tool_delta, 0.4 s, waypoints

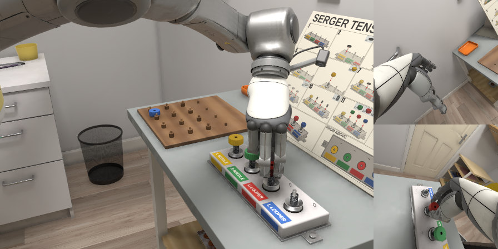R 134 332 558, 1 100 0, -28 0 -96, 21, tips 15 32 135, 26 69 136, 6 69 136, -11 46 60. L -96 135 1251, 0 100 0, -97 0 -24, 104, tips 9 10 133, 25 -112 135, 6 -113 135, -11 -113 131. Base. Camera 1222, -2 41 91, 100 4 0

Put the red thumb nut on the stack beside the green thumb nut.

R500500500500500445503t500499500i500501500m500502500r500500500 L500500500 B500500500
